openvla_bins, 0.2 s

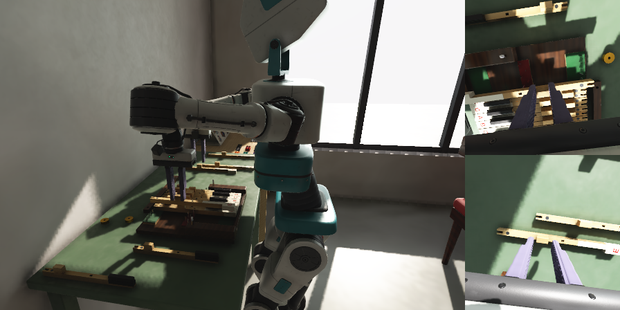R -172 23 1297, 1 94 34, 98 5 -18, 36. L -185 140 858, 1 94 34, -98 -5 17, 25. Base. Camera 525, -1 -94 -34

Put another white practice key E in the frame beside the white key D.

128 128 129 127 128 128 71 128 128 128 128 128 128 30 128 128 128
